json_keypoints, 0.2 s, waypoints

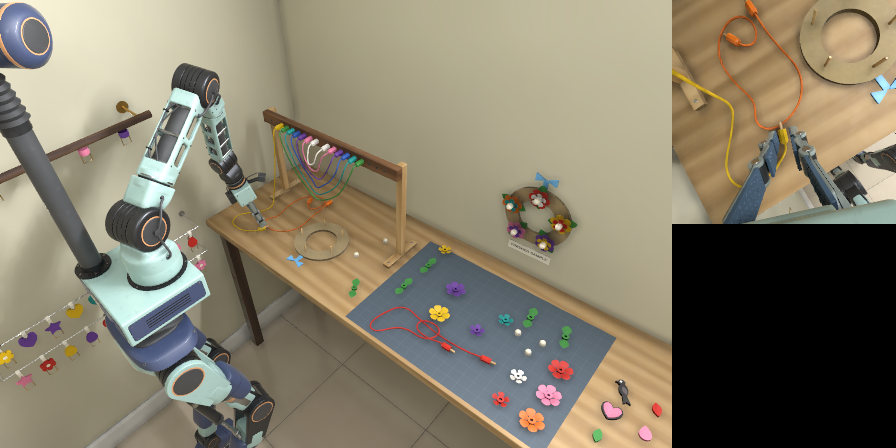R 463 202 54, 25 -7 -97, -28 -96 -1, 21. Base. Camera -209 -976 1123, 50 58 -65, 71 -70 -7
{"arm": {"points": [432.6, 209.9, 170.1, 468.5, 221.7, 54.4, 456.9, 182.5, 54.1]}, "base": [0.0, 0.0, 0.000]}

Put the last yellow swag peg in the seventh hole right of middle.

{"arm": {"points": [431.1, 212.5, 168.3, 467.3, 223.5, 52.6, 454.9, 184.5, 52.3]}, "base": [0.1, 0.0, 0.000]}
